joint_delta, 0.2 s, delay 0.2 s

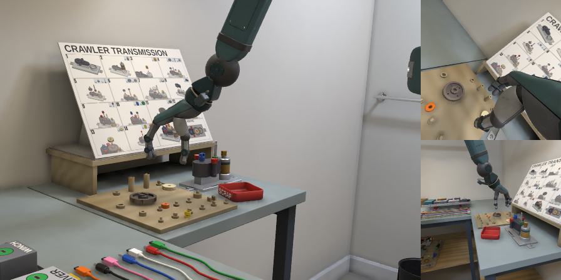R joints -2 58 100 -16 2, 654 41 103, 2 2 -100, 100 2 2, 67, tips 15 7 125, 24 89 126, 7 87 125. Torso joints 852. Base. Camera 125 1036 336, 39 -91 -17, -92 -40 5

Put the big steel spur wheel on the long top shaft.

R437573418507482498t500499500i500498500m500500500 B500500500
